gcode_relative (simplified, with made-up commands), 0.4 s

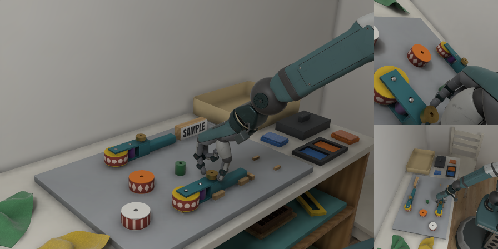R 446 193 895, 0 0 -100, 91 42 0, 17, tips 15 25 125, 16 69 125, 6 45 69. Camera -310 691 1400, 80 -45 -40, -47 -88 4

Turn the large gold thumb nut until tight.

G91 G1 X0.1 Y-0.1 Z0.0 A0.0 B0.0 C0.0 S1.5
M100 (thumb) -9.8 11.3 -0.7
M100 (index) 9.7 -10.4 -0.8
